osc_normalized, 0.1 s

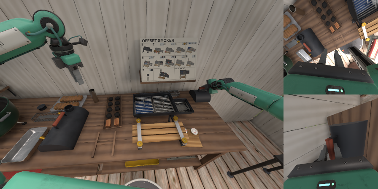R 850 -461 172, 70 9 -71, -70 -10 -71, 22. L 479 335 436, -1 1 -100, -50 -86 0, 24. Base. Head 6 41. Camera 139 7 675, 75 8 -66, 10 -99 0

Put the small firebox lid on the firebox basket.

[-0.105, 0.056, 0.065, 0.009, 0.004, 0.023, 0.99, 0.003, 0.002, -0.002, 0.000, 0.000, 0.000, 0.56, 0.000, 0.000, 0.000, 0.000, 0.000]
